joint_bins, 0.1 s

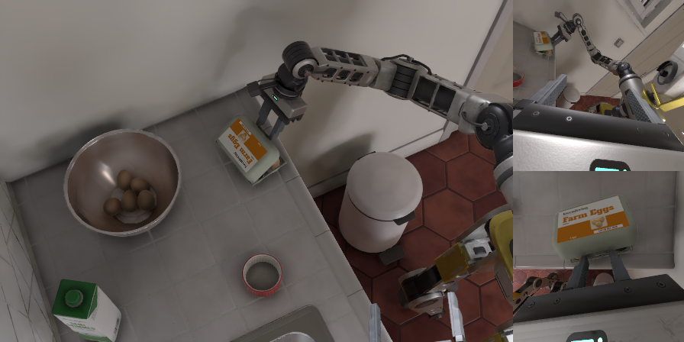R joints 25 55 7 94 -116 100 -17, 466 -457 90, 38 14 -91, 34 -94 0, 38. L joints 71 33 -29 93 -46 89 -12, 382 77 370, -35 -90 -27, -88 22 42, 110. Torso joints 436. Camera 662 256 1345, -10 -44 -89, -96 27 -2

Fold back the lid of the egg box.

154 129 102 116 127 139 131 83 128 128 128 128 128 128 128 255 128
